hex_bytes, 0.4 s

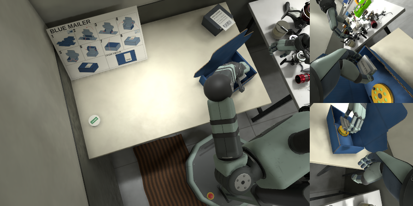R 578 1147 580, 1 100 0, -95 1 31, 33, tips 12 17 104, 18 62 105, 3 62 105, -11 63 102. L 395 1174 483, -1 100 0, -80 0 -60, 55, tips 12 -6 104, 18 -73 105, 4 -73 105, -11 -72 102. Base. Camera 1291, -1 96 28, 100 1 0

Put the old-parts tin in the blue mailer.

8027FB7FF8008008009728008008008008008008008008008008008007FF80D8FF80080080081C800800800800800800800800800800800800800800800
